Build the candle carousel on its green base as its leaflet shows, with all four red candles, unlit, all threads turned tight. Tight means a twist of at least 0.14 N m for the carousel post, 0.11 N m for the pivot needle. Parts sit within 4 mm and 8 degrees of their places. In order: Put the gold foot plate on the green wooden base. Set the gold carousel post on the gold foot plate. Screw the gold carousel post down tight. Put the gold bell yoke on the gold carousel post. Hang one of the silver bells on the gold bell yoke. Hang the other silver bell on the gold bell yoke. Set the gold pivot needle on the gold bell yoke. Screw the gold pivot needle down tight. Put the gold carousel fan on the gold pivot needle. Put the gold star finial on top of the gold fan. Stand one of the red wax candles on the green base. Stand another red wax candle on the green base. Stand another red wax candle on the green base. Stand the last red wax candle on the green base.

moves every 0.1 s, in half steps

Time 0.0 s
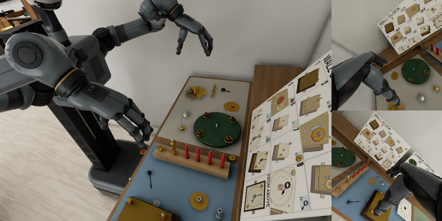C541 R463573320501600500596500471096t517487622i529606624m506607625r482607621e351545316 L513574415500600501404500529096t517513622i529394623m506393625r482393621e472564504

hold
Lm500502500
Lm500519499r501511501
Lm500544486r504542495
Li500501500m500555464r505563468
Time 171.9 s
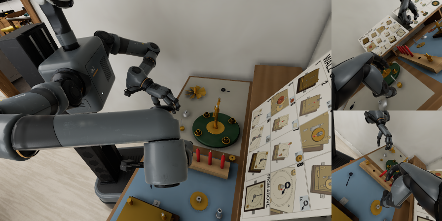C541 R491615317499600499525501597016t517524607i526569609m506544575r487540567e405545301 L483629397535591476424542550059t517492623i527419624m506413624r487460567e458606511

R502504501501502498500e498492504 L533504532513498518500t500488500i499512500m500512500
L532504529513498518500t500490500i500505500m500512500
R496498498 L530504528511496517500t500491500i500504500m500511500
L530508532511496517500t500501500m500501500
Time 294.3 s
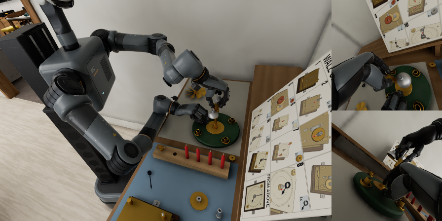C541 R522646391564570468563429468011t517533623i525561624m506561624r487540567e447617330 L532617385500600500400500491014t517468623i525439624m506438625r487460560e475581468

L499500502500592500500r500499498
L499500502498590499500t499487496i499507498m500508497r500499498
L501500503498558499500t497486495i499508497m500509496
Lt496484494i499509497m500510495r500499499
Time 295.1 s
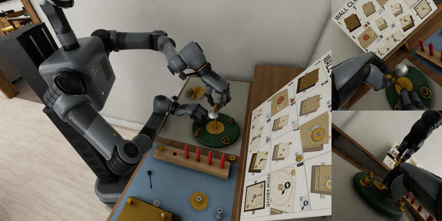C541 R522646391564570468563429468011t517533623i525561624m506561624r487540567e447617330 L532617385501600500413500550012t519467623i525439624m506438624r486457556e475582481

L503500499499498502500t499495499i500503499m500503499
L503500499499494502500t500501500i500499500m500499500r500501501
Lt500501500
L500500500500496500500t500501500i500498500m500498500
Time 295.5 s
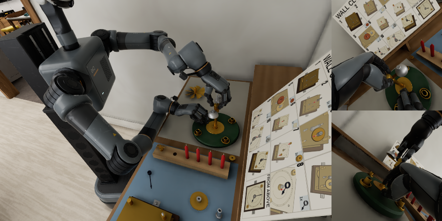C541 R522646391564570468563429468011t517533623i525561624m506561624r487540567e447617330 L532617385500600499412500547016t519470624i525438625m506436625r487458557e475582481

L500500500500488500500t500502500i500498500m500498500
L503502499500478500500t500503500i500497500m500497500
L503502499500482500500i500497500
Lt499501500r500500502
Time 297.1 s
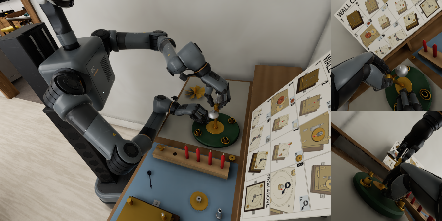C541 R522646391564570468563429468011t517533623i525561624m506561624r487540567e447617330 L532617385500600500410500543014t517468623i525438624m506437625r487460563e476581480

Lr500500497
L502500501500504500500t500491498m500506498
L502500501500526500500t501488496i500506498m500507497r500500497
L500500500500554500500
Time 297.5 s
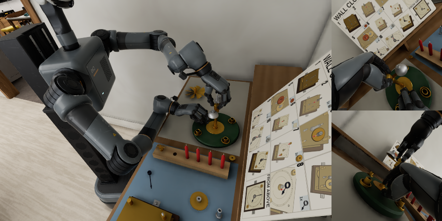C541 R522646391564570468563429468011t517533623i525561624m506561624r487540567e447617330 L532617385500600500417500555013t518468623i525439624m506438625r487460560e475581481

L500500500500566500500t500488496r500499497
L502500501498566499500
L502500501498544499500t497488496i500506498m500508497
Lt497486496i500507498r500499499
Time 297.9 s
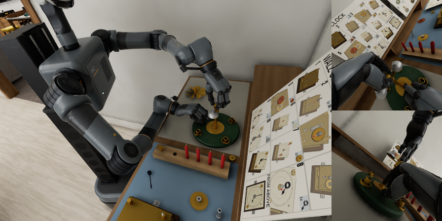C541 R522646391564570468563429468011t517533623i525561624m506561624r487540567e447617330 L531618385501600500444501583012t520467623i525439624m506438625r487459557e475582484

Lt497484495m500509497
Rt499487503 Li499508497r500499499
Lt496484494m500510496
hold
Rt499480501i501506500m500506500 Lt498491497i500504499m500505498
Rt499475500i501509500m500508500 Lt500499500i500501500m500501500
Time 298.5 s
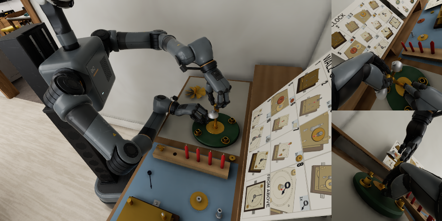C541 R522646391564570468563429468013t517533624i525562624m506563624r487540567e447617330 L531617385501600500443501582013t519468623i525439624m506438625r486457556e475582484

Rt499473500 Lt501501500i500499500m500499500
Rt498473501 Lt501501500i500499500m500498500
Rt498473501 Lt500501500i500498500m500497500
Rt498473501 Lt500502500i500497500m500497500
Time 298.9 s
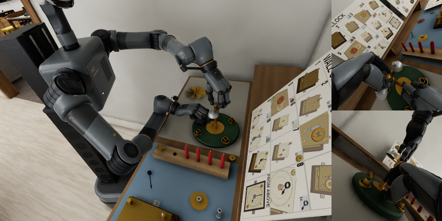C541 R522646391564570468562428468024t518529622i526570624m506569624r487540567e447617330 L531617385500600500444501583018t520470624i525437624m506435625r486457556e475582484

Rt498472501 Lt499506500i501494500m500494500r500501504
Rt498472501 Lt498506500r500502506
Rt498471501 Lt498504500i500496500r500502507
Rt498471501 Lt498501500r500501505
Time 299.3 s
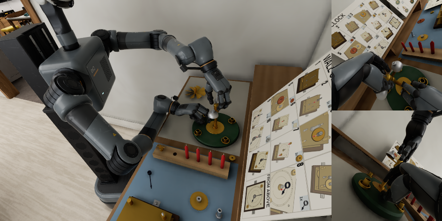C541 R522645391564570468562428468026t517527622i526570624m506569624r487540567e447617330 L531617385500600500444501583029t518476624i526431624m506430625r487460563e475582484

Rt498471501 Lm500500499r500500504
Lt499500500
Lr500500502
hold
hold
hold
Rt498472501
hold
hold
Rt498473501
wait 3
Rt497472501
hold
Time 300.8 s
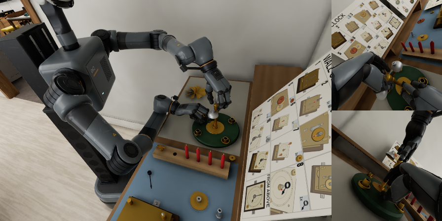C541 R522645391564570468562428468026t517527623i526570624m506569624r487540567e447617330 L531617385500600500444501583029t517476624i526431624m506430624r487460567e475582484

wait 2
Rt497471500
hold
L502500501
L502496501
L503492499
L501484498e503482499
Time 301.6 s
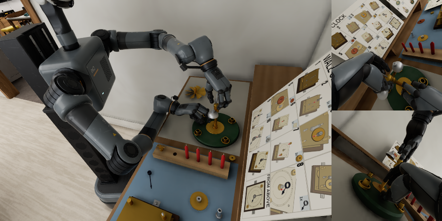C541 R522645391564570468562428468026t517527622i526570624m506569624r487540567e447617330 L531616385500600500444500583029t517476624i526431624m506430624r487460567e475581484

L500468500
R498504499 L502450501
R497476501 L502442501
R497456510501494507500t498474500 L504438502
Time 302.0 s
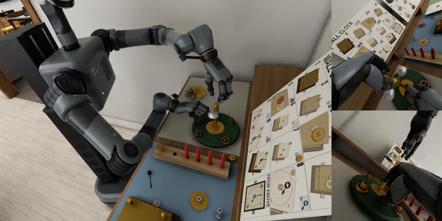C541 R522641392563571469563429468045t515508624i526570624m506569624r487540567e448616330 L532605385500600500443501582029t517476624i526431624m506430624r487460567e476576484

R498450533504486514500t499485499e516478495 L503438506
R497446551507480520500t501507501e521476503 L508442523
R496452562508476523500t502520501e520482509 L519452553500498500500
R497456569507472524500t502522500e524484515 L529462577500496500500
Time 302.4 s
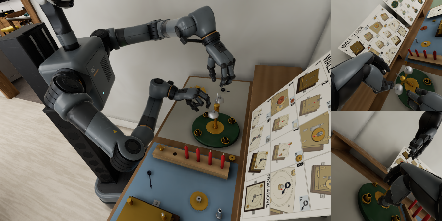C541 R521631403556581482578442476040t516513624i526570624m506569624r487540567e452612330 L535593393501600500443501582029t517476624i526431624m506430624r487460567e476570486

R499462572507472524500e525486521 L533474589499494502500
R498470574507474524500e525490530 L535482594501494503500
R496482578506474526500t500503500e526492537 L534490596502496501500
R495492579503472527500e528492540 L535494594501496498500
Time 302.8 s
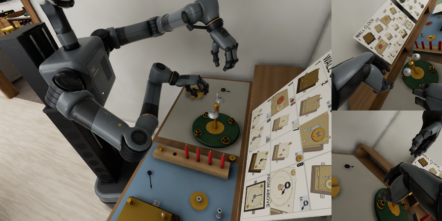C541 R520626421541591496591459491030t517523624i526570624m506569624r487540567e457610337 L542590414500600500440500580029t517476624i526431624m506430624r487460567e473569497

R496498582502472526500e528492545 L536492597500494500500
R499500581500474525500e528490549 L536486597500494500500
R499502581500474525500e526488553 L535484594500494500500
R497510580498474524500e523488554 L526486573
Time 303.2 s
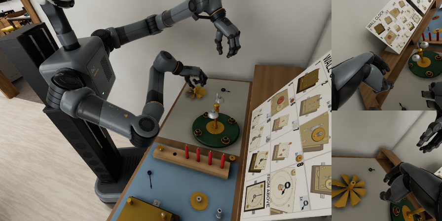C541 R519627439522598502597478511029t517524624i526570624m506569624r487540567e464608348 L550587435500600499436501577029t517476624i526431624m506430624r487460567e470569506

R498516579496474525500 L512492536
R499522577496474525500
R498526574496474525500
R499530561497478521500
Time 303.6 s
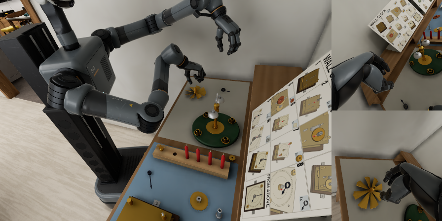C541 R518632456503600500595497531029t517524624i526570624m506569624r487540567e468605361 L551586437500600499436501577029t517476624i526431624m506430624r487460567e469568508

R500538537499488511500 L500500500
R501536514501496503500
R499520502
hold
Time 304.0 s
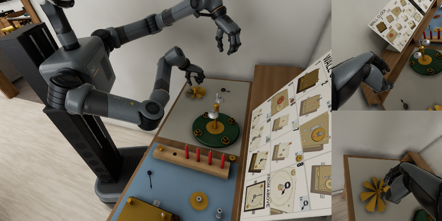C541 R518638460499600500594501534029t517524624i526570624m506569624r487540567e468606365 L551586437500600499436500577029t517476624i526431624m506430624r487460567e469568508

hold
hold
hold
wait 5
L499498502
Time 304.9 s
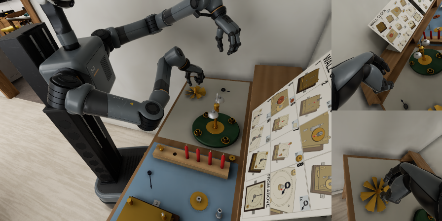C541 R518638459500600500594500534029t517524624i526570624m506569624r487540567e467606365 L551586437500600499436501577029t517476624i526431624m506430624r487460567e469568508

hold
hold
hold
R500516500
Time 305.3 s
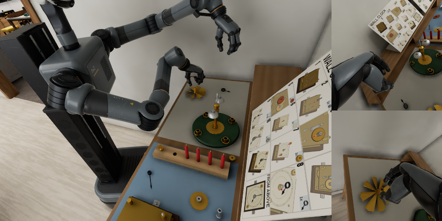C541 R518638459500600500594500534029t517524624i526570624m506569624r487540567e467606365 L551586437500600499436501577029t517476624i526431624m506430624r487460567e469568508

R500530500
R500534500
R499530502e497506496
R499520502
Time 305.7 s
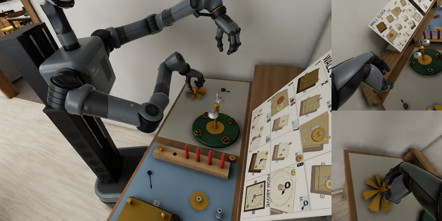C541 R518645460500600500594500534029t517524624i526570624m506569624r487540567e466608365 L551586437500600499436500577029t517476624i526431624m506430624r487460567e469568508

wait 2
R498500499
Rt500503500i500499501m500498501
Rt500505500i500496501m500496501
R500502500t500505500i500495500m500495500
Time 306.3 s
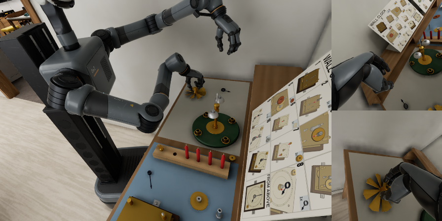C541 R518645460500600500594500534025t517526624i525569625m506568625r487540567e466608365 L551586437500600499436501577029t517476624i526431624m506430624r487460567e469568508

Rt500505500i499493500m500494500
R500502500t500505500i499493500m500494500
R500502500t500505500i499494500m500495500
Rt500505500i499493500m500494500
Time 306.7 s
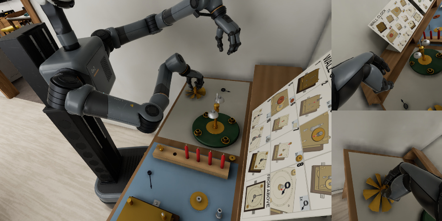C541 R518646460500600500594500534012t517532624i525560625m506561625r487540567e466608365 L551586437500600499436501577029t517476624i526431624m506430624r487460567e469568508

Rt500505500i499493500m500494500
Rt500502499i500498499m500498499
Rt501507498i500497498m500497498r500500499
Rt501513496i500496498m500495497r500500497
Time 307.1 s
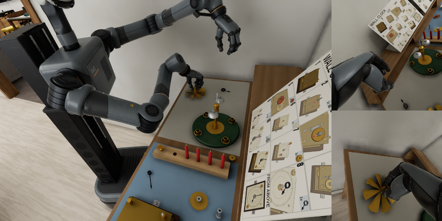C541 R518646460500600500594500534008t517533624i524557625m506559625r487540566e466609365 L551586437500600499436501577029t517476624i526431624m506430624r487460567e469568508

Rt501515495i500494498m500494497
Rr500500497
Ri499493498m500492496r500500497
Rt500508498i500495499m500493497r500500497
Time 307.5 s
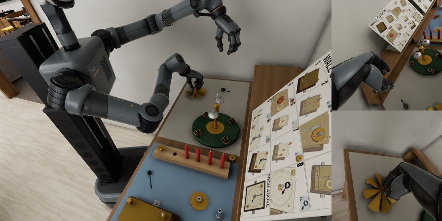C541 R518646460500600500594500534006t517536623i524556625m506559625r487540562e466609365 L551586437500600499436501577029t517476624i526431624m506430624r487460567e469568508

R500496500r500500497
R500488500r500500497
R500478500t501510497i500497498
R500472500r500501498
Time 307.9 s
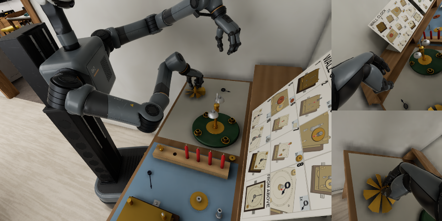C541 R518644460500600500594500534006t517535624i524555625m506559625r487540559e467608365 L551586437500600499436501577029t517476624i526431624m506430624r487460567e469568508

R500466500
R498466499
R498478499r500501499
R500492500
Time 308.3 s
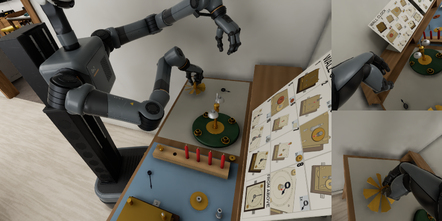C541 R518637460500600500594500534006t517535624i524556624m506559625r487542557e468606365 L551586437500600499436501577029t517476624i526431624m506430624r487460567e469568508

hold
hold
R495458479
R493416459498498499500
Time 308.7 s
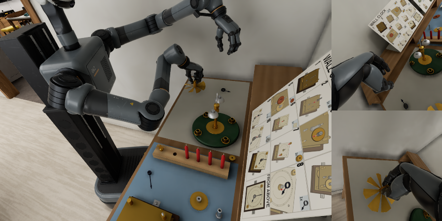C541 R517631457500600500594500534006t517535624i524556624m506559625r487542557e468605364 L551586438500600499436501577029t517476624i526431624m506430624r487460567e469568508

R490400451t500511497i500496499m500493497r500501499e513464464
R487400452t500512496i500495499m500492497e513460468
R489402453t501513495m500491496
R489402453497498501500t501513496
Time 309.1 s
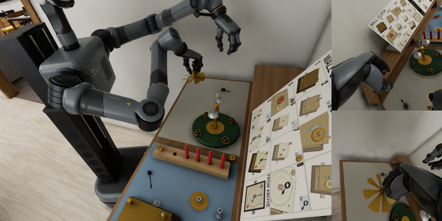C541 R515610446500600500594500535005t517536623i524556625m506559625r486543556e470598356 L551586437500600499436501577029t517476624i526431624m506430624r487460567e469568508

R489402453
R490402451
R492416443499498502500
R494432433e497460451
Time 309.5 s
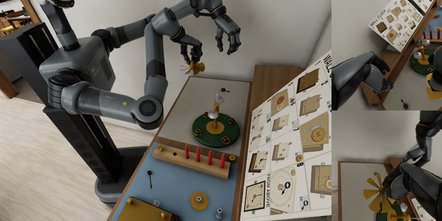C541 R513591435500600499593500536005t517536623i524556625m506559625r486543556e471591351 L551586438500600499436501577029t517476624i526431624m506430624r487460567e469568508

R501460414497498501500e485464423
R509484400e473486417 L499500497
R521496395
R532500399499498502500
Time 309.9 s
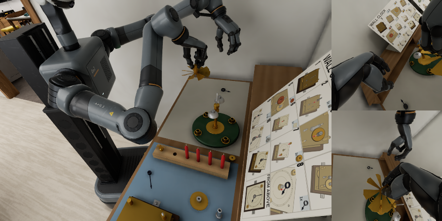C541 R516587413500600498593500537005t517536623i524556625m506559625r486543556e466587335 L551586437500600499436501577029t517476624i526431624m506430624r487460567e469568508

R544500403
R550498409
R558498411497500501500
R558500415
